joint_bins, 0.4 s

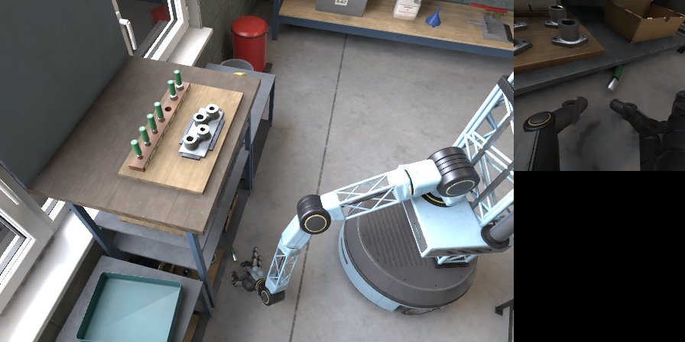R joints -3 106 24 61 59 -67 58, 817 32 39, 51 -64 -57, -74 -66 8, 38, tips 0 -33 176, 30 125 157, 0 29 177, -30 118 163. Torso joints 136. Base. Camera 799 678 1771, -5 -58 -81, -100 6 2

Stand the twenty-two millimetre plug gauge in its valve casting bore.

131 129 126 126 126 131 128 66 128 128 128 128 128 128 128 128 128 128 127 129 128 128 128 128
